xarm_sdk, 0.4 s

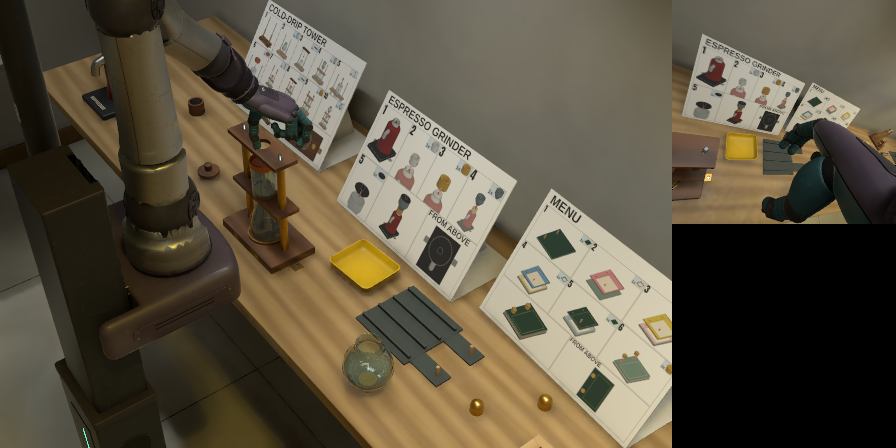R 363 132 393, 1 1 -100, 89 -45 0, 65, tips 15 7 124, 23 87 125, 6 87 125, -10 41 66, -21 40 60. Base. Camera -359 -1049 1377, 44 61 -65, 81 -59 0
arm.set_servo_cartesian([362.9, 131.7, 392.7, 179.7, -0.5, 63.4])
arm.set_gripper_position(573)
arm.move_thumb(15.0, 6.9, 124.4)
arm.move_index(23.4, 86.6, 125.5)
arm.move_middle(6.1, 86.6, 125.4)
arm.move_ring(-9.8, 40.6, 66.3)
arm.move_little(-21.1, 39.5, 59.7)
base.move(0.0, 0.0, 0.0)

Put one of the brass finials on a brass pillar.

arm.set_servo_cartesian([368.6, 24.1, 377.9, 179.8, -0.1, 43.0])
arm.set_gripper_position(572)
arm.move_thumb(14.9, 6.9, 124.5)
arm.move_index(23.4, 86.5, 125.5)
arm.move_middle(6.0, 87.4, 125.4)
arm.move_little(-20.8, 39.5, 59.9)
base.move(0.1, 0.1, 0.0)
